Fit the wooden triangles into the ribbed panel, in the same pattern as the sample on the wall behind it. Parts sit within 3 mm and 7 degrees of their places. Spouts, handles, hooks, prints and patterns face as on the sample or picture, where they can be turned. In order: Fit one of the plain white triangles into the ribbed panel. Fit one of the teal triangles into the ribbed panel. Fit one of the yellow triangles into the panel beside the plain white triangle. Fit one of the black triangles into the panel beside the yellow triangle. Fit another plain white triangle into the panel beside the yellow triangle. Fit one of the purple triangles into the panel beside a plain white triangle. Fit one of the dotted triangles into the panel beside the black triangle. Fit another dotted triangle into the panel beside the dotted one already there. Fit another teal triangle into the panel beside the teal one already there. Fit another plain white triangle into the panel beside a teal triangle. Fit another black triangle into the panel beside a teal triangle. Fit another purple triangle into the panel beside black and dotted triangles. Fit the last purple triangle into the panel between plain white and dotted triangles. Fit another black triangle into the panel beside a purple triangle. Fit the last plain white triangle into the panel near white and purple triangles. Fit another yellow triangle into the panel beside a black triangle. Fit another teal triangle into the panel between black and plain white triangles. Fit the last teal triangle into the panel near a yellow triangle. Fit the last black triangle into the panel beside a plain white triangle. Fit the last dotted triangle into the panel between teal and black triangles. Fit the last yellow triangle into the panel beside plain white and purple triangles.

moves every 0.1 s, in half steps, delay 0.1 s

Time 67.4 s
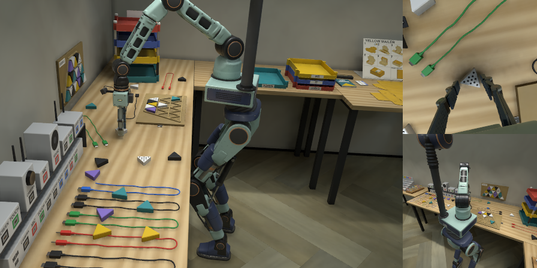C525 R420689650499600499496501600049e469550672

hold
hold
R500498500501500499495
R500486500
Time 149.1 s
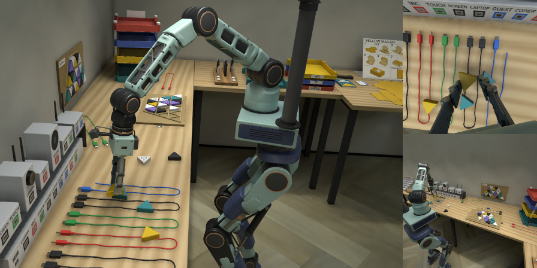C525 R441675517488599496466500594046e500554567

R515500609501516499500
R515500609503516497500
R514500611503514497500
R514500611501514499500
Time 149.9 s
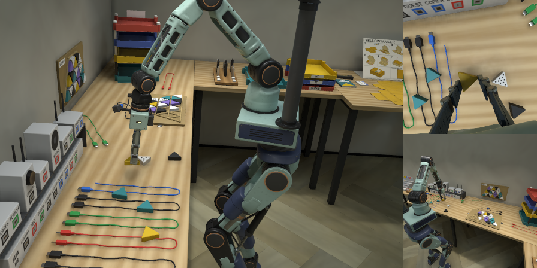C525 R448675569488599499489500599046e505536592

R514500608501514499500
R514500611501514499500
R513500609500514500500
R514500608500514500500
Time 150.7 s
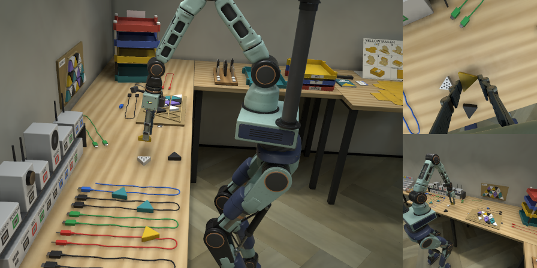C525 R454674618488599502511500599046e509531617

R514500608501514499500
R514500608501514499500
R514502611500514500500
R513500609501514501500
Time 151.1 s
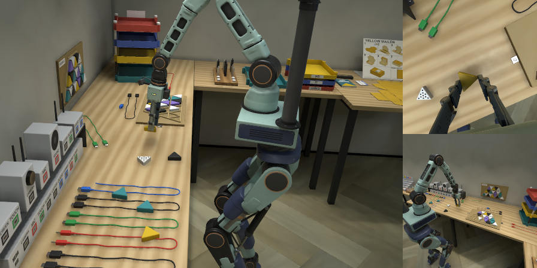C525 R457675639489599503521500598046e511531627

R513498606503514500500
R513500606501514499500
R514502608500514500500
R514500611501516501500
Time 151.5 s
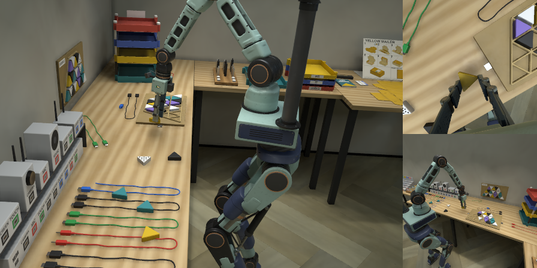C525 R460675663490599504531499595046e514534639

R513500609501516501500
R511500608500514500500e518524557
R513502609500514500500
R513506604501514501500
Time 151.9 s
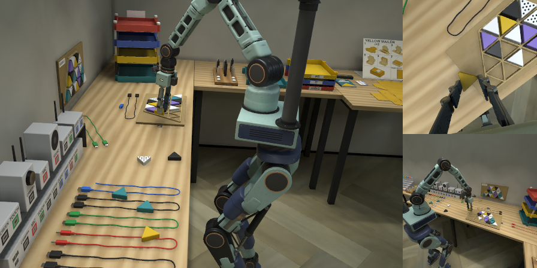C525 R463675688490599505542500591046e518538652

R510512589503512500500
R508524564503510500500
R505534537
R501532516
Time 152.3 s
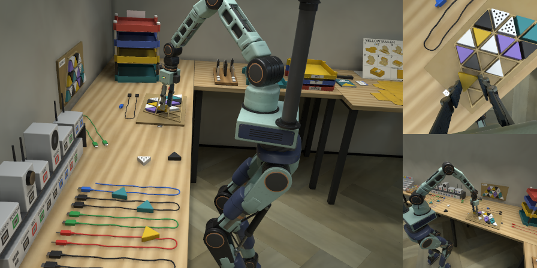C525 R466679705490599506549499587046e519545661

R500522503
R501510499
hold
R500500500
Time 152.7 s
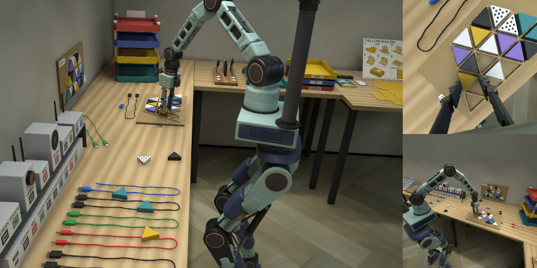C525 R466683706490599507549499587046e518549663

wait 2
R499506499499502499500
R499512499
R500514500
R500514500499500501500
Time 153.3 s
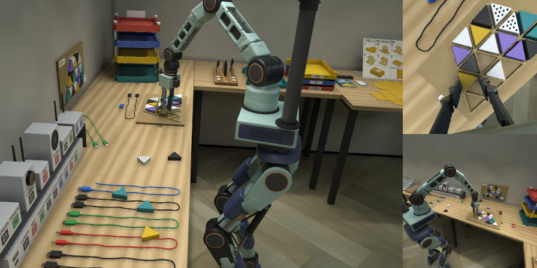C525 R465684706491599506550499587046e517550664

R500510500
R500504500500500500510
R500500500500500500505
R500500500
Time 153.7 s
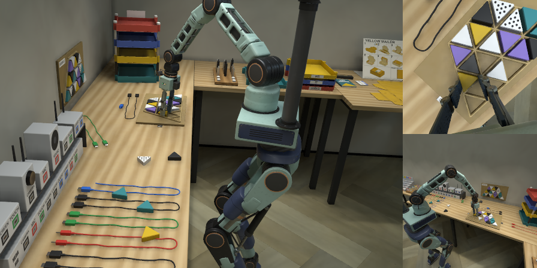C525 R466686706491599506550500587052e517551665

hold
R499498499
R500488500
R499474496500500500512
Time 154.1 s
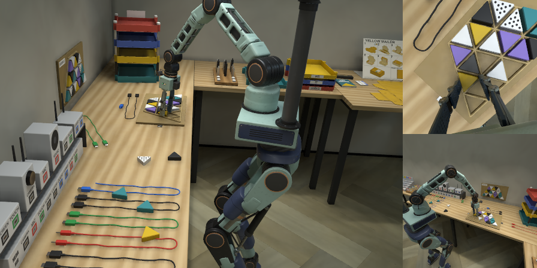C525 R465686706490599506550500587051e517551665

R497464470500498500500
R493462440
R488472415500496497500
R486486401499494496500
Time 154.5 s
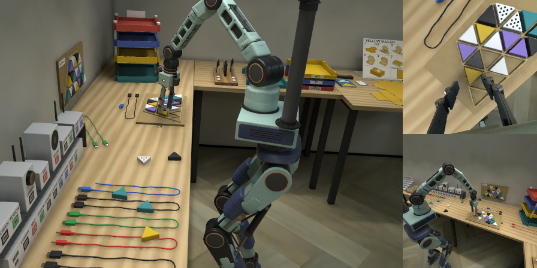C525 R465679699490599506549500587063e518545660

R486496395499494499500
R487498394499494499500
R487498394499494499500
R485500391497492497500
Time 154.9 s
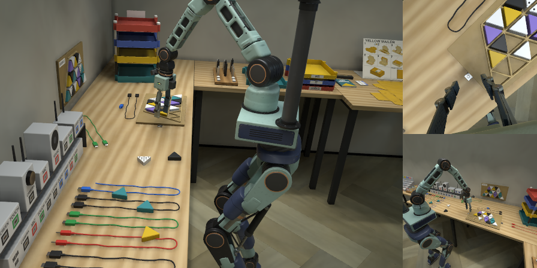C525 R462677677491599505545500589063e514538647

R485500393497492497500
R487500394497494497500
R486500392499494499500
R486500395499494499500
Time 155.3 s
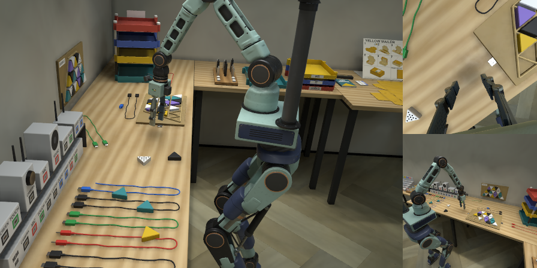C525 R458677653493600503540500591063e510535634

R486500392499494499500
R485500393499494499500
R485500393499492499500
R486500395499492499500
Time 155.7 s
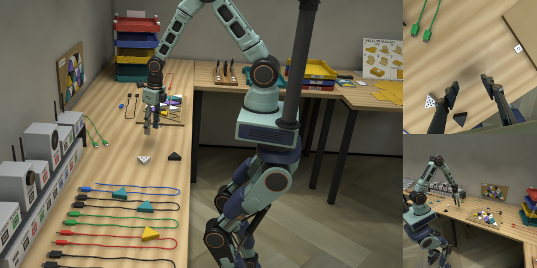C525 R454677626494600503535500594063e506534617

R486500392499494499500
R486500392497494497500
R485500396497494497500
R486502395499494499500
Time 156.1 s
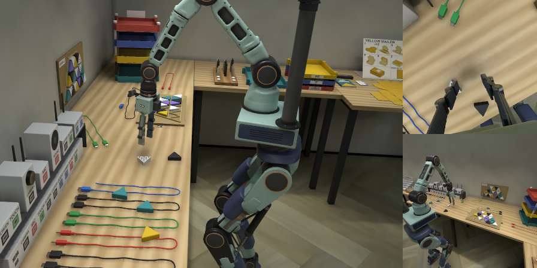C525 R452677605495600502531500595063e504535608

R486502395499492499500e490512452
R485500393499492499500e490516454
R485500393499494499500e490518452
R486500392499494499500
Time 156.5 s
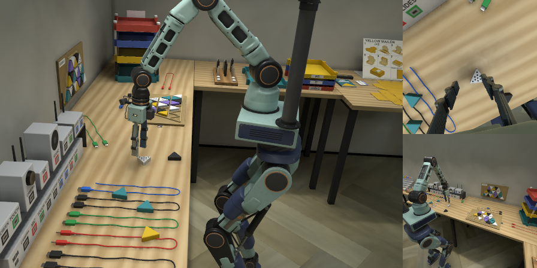C525 R448677579497600501526500597064e501539593

R486500392499494499500
R485500393499494499500
R485502393499492499500
R485504393497492500500
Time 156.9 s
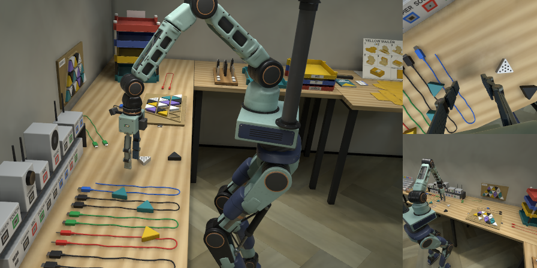C525 R445677558498600501522500598063e500543584

R486510401499494501500
R487516413500494500500
R492526436499494499500
R494534459
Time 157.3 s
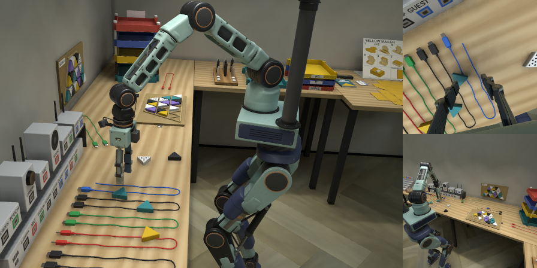C525 R442679536499600501517500599063e498552573

R498530480497498500500
R499520496
R499510501
hold
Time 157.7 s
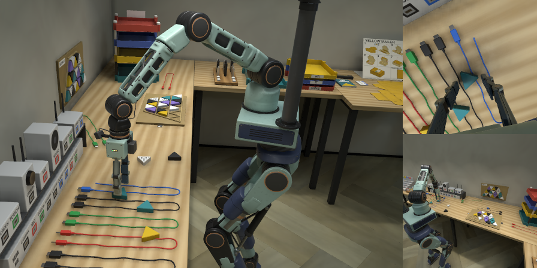C525 R441685530500600500515500599063e495558569

hold
hold
R501504501501498501500
R500508503
R500512503500498500500
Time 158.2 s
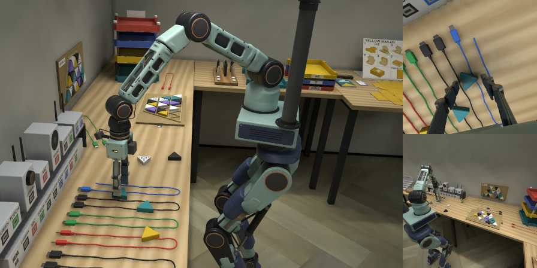C525 R441686530499600500514501599063e495558569

R500512503500498500500
hold
R501504499
R500502500500500500479
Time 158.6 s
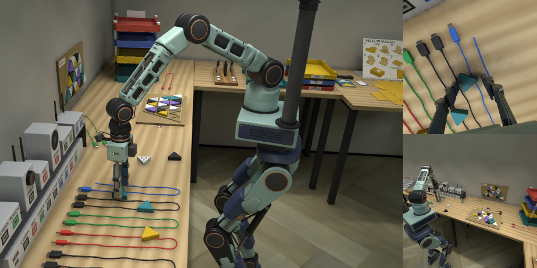C525 R441688531499600500513500599063e495560569

hold
hold
hold
hold
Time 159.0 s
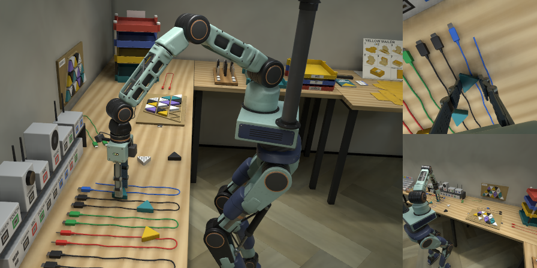C525 R441689531499600500513500599047e495560569

hold
R500498500500500500495
R500486500
R500472503
R502452517
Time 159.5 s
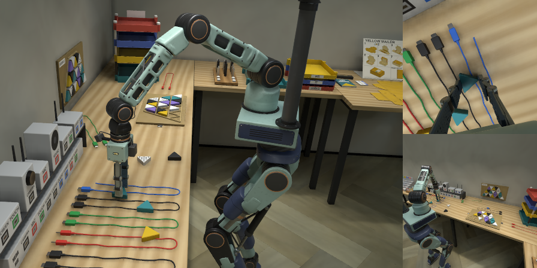C525 R441687531499600500513500599046e495559569

R505438537500502500500
R509446568500504500500
R510464592501506499500
R511484602501506499500
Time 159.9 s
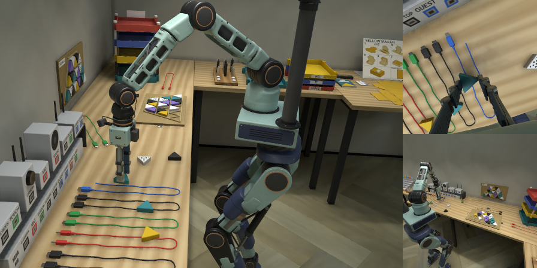C525 R443675542498600500515501599046e500546579

R513494606501506499500
R513498606501506499500
R513498606500506500500
R513500606500506500500
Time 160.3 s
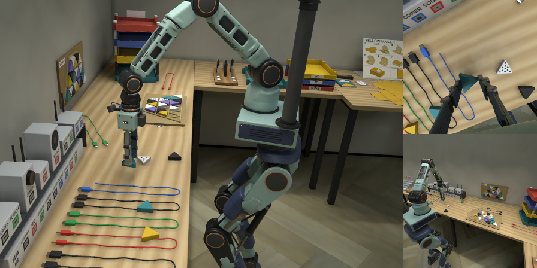C525 R445674565498600500520500598046e502539591

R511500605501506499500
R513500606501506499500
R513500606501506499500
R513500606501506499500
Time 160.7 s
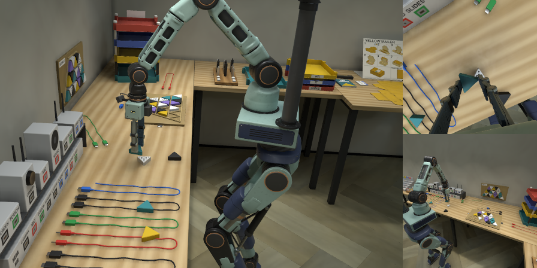C525 R448674589499600500524500597046e503536603

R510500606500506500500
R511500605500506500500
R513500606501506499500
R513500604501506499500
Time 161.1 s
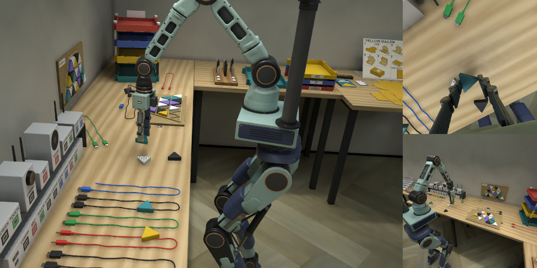C525 R450674610499600500528500596046e505534612

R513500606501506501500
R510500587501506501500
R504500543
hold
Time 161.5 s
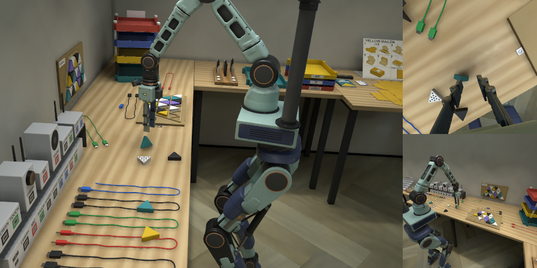C525 R453674632499600500532500595042e507534623

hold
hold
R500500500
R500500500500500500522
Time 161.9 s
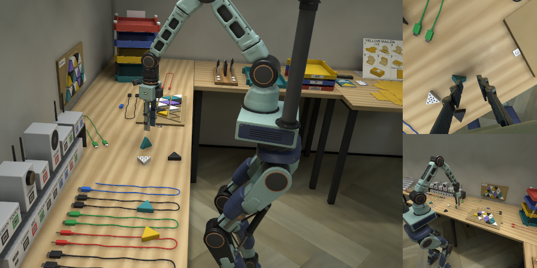C525 R453674633499600501533499595042e507534624

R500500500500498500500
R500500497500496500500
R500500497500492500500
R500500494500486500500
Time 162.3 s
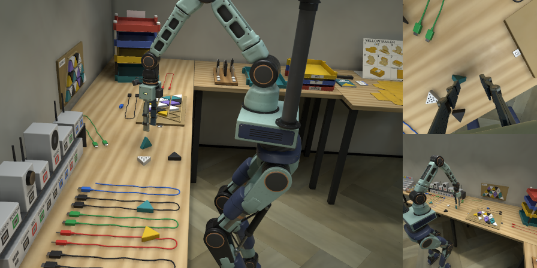C525 R453674633499600501531499595063e507534624

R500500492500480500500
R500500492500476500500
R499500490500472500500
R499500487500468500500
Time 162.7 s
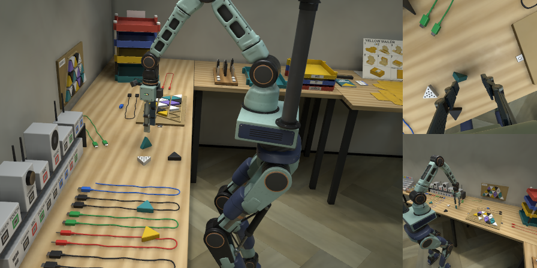C525 R453674631499600501517499599064e507534624

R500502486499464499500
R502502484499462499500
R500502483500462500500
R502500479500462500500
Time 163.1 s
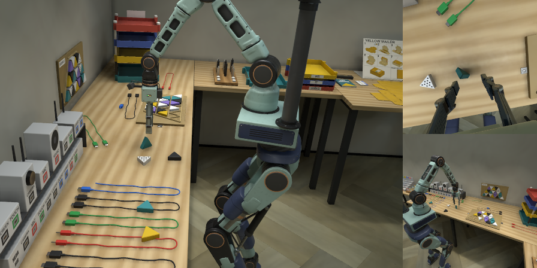C525 R453674628499600500491499600064e507535626

R501500480500462500500
R500500483500462500500
R502502484500462500500
R502502484500464500500
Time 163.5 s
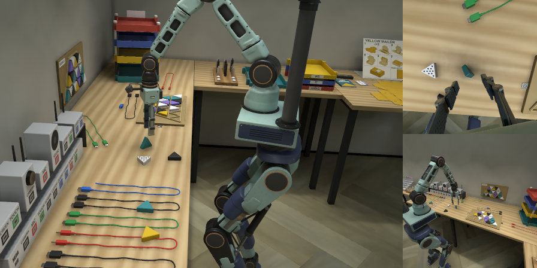C525 R453674624499600501462499592064e507535626

R500502486500468500500
R500502486500470500500
R500502489499476499500
R499502490499482499500
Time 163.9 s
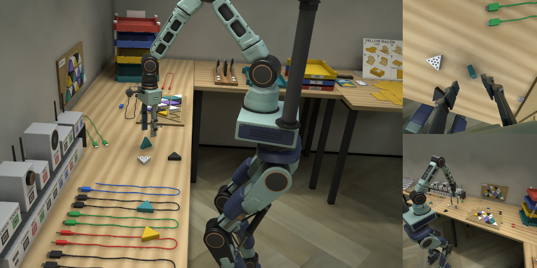C525 R454675620499600501437499578064e507535627

R500504494500486500500
R500506497500490500500
R501508499
R500508500
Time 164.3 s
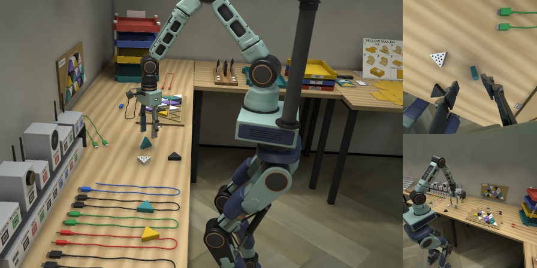C525 R454676619500600500430499572064e506536627

hold
R500504500
hold
hold
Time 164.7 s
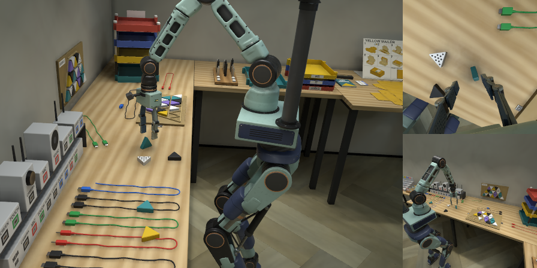C525 R454677619500600500430499572064e506536628

hold
hold
hold
R499500501
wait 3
R501504501500498500500
R501510501500496503500
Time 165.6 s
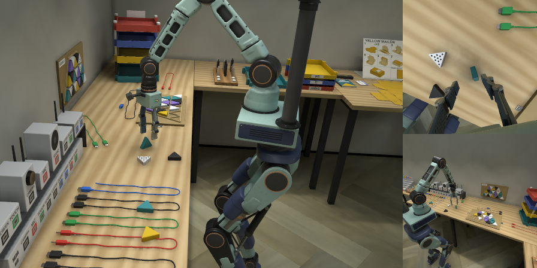C525 R454677620500600500430499572064e505537628

R501518499
R501522499500498500500
R500524500
R501524501
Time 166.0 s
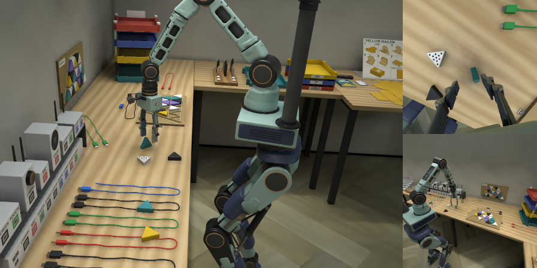C525 R454681620499600500429499570064e504538628

R503518497
R503512494
R509506492
R513502490
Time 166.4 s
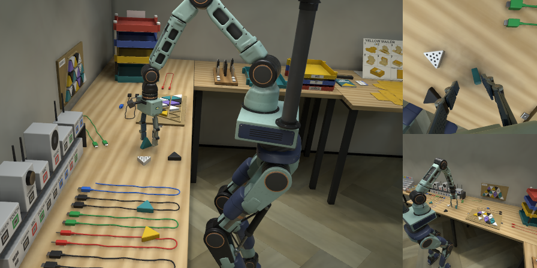C525 R454685619499600500429499570064e501541627

R512498489
R512500489
R510500490
R507500493
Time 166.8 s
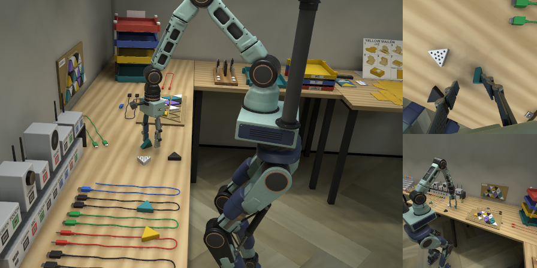C525 R457685616499600500429499570064e502539625

hold
hold
hold
hold
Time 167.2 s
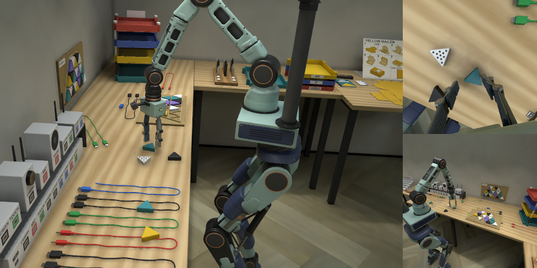C525 R458685616499600500429499570064e502539625

R497506503
R491514505
R491518505500502500500
R496516504
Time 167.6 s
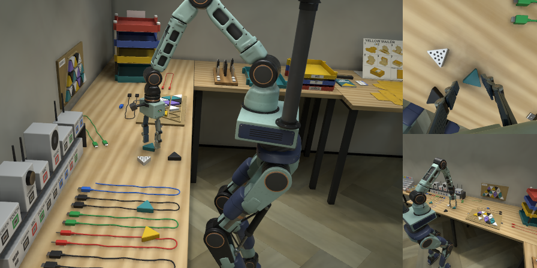C525 R457687617499600500429499570064e501540625

R499510501
hold
R500502500
R500502500500500500479
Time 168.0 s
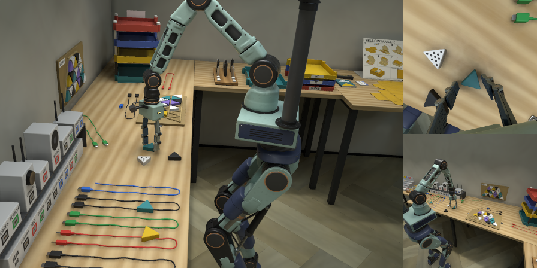C525 R456689617499600500429499571064e499542626

hold
hold
hold
hold
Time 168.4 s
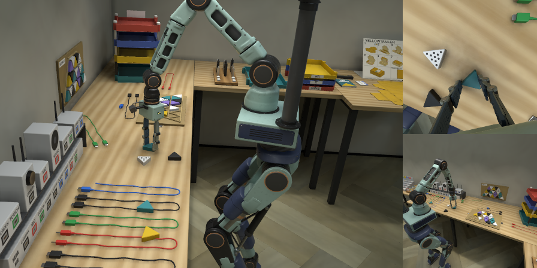C525 R456689617499600500429499571047e499542625

hold
R500498500500500500495
R500486500
R500470503
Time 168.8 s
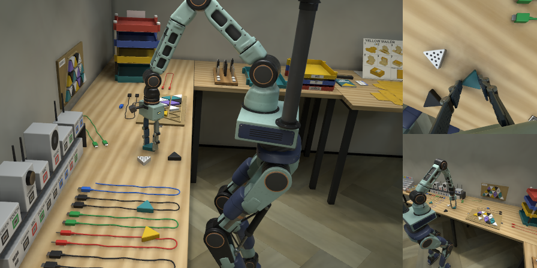C525 R456688617499600500429499571046e499542625

R502448520500502500500
R504436543
R504446574500504500500
R506468596499508499500
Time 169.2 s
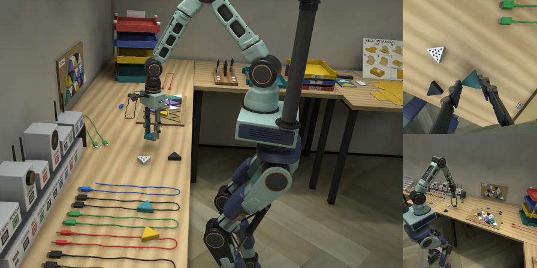C525 R457677624498600501430498572046e507536628

R505486608499508499500
R507494612501508499500
R507500612503508500500
R507500609501508501500
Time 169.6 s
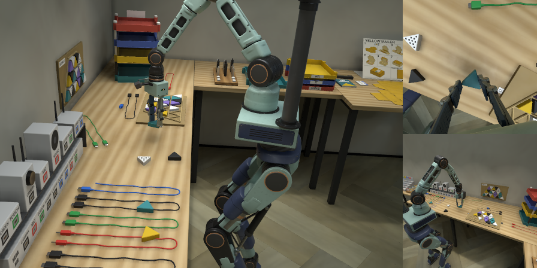C525 R459674648500600500435499576046e513535640

R507500612500506500500
R507502612500506500500
R507502609503508500500
R508500611503508500500
